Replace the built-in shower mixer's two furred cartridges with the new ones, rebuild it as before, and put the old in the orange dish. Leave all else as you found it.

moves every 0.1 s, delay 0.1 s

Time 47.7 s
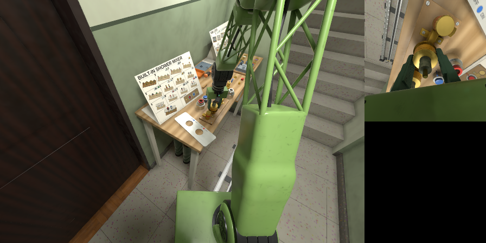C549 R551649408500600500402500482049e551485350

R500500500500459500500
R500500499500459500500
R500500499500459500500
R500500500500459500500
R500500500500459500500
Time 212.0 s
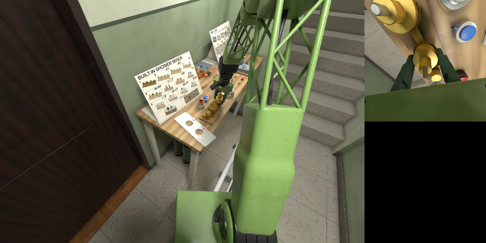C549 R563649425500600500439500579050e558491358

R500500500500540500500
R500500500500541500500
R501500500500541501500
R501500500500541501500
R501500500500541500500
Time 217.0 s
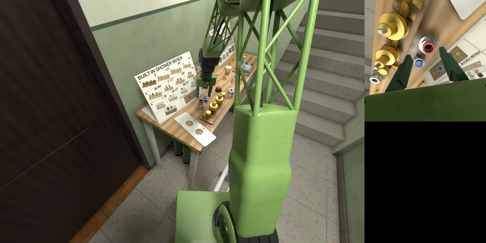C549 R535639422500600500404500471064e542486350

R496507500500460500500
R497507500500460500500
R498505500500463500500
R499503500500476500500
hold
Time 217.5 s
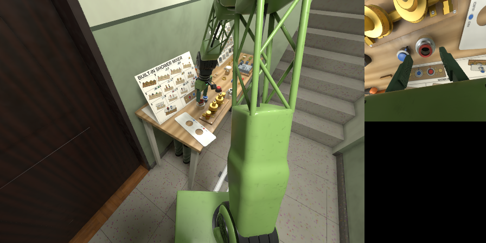C549 R534642422500600500442500419064e541487352

hold
hold
R500511499
R501521499
R500524501
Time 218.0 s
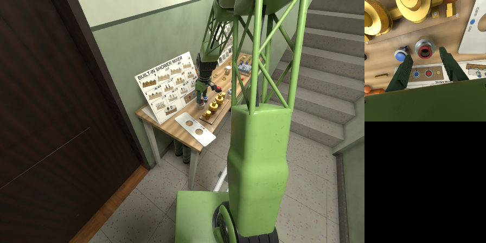C549 R534647422500600500442500418064e541489355

R500518500
R500510500
hold
hold
R500501500
hold
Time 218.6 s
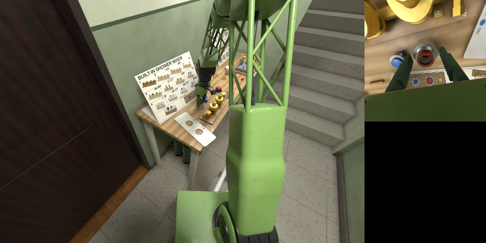C549 R534651422500600500442500418064e541492359

hold
R500500500500500500460
R500500500500500500460
R500500500500500500460
R500500500500500500460
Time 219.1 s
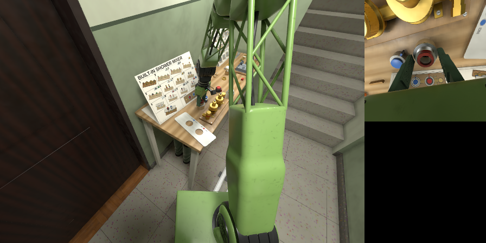C549 R534652422500600500442500418044e541492359

R500500500500500500460
R500500500500500500490
R500497500500500500490
R500492500500500500490
R500482499
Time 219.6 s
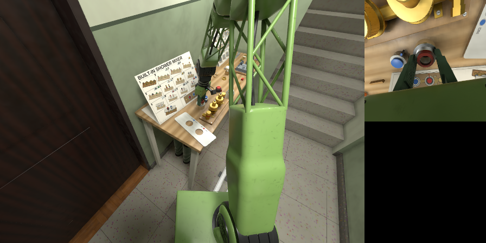C549 R534650422500600500442500418043e541491358

R501470498
R505459496
R511452492
R518451486
R526455479
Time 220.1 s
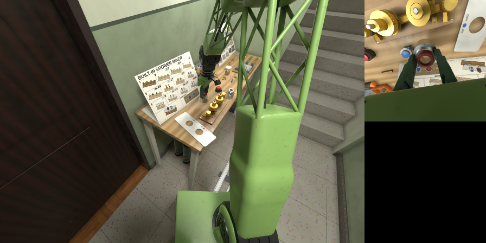C549 R538629419500600500442500418043e545480341

R531471474
R534490472
R527508479
R513520490
R503524498
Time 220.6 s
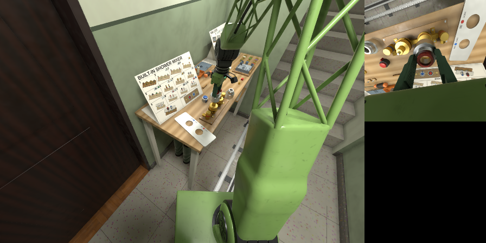C548 R552625408500600500442500418043e551475331

R500519501
R500511500
hold
hold
R500500500
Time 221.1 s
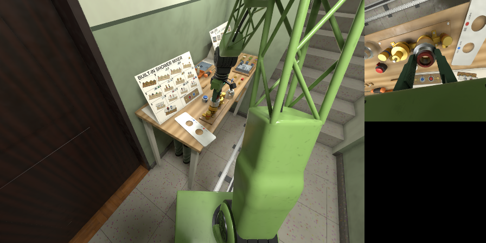C549 R552631407500600500442500418043e551477335

hold
R500501500
R500501500
R500503500
R500505500
R500506500
R500505500
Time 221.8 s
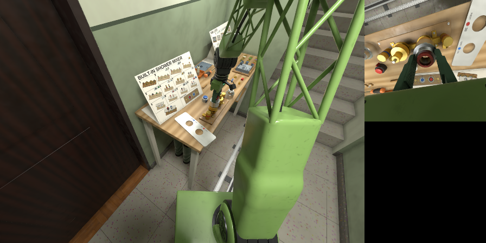C549 R552632407500600500442500418043e551478336

R500505500
R500506500
R500506500
R500505500
R500505500
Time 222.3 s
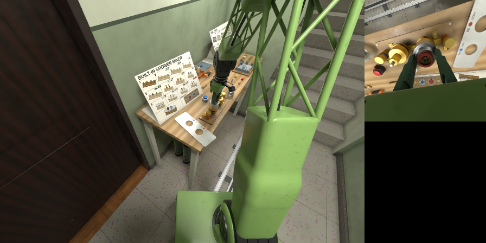C549 R552636408500600500442500418043e551479339

R500506500
R500506500
R500505500
R500505500
R500506500
